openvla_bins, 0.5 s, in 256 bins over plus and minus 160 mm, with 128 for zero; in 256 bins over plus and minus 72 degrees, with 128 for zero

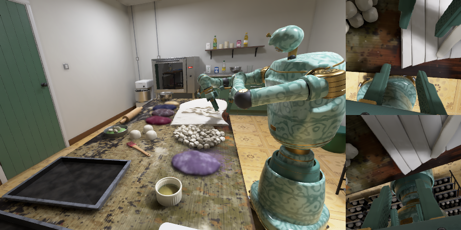R 300 -46 1129, 44 89 12, 38 -31 87, 36. L 367 -34 1094, -19 90 39, 37 -30 88, 38. Base. Camera 445, -6 -95 -31

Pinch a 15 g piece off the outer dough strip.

128 128 128 128 128 128 83 128 128 128 128 128 128 88 122 77 147
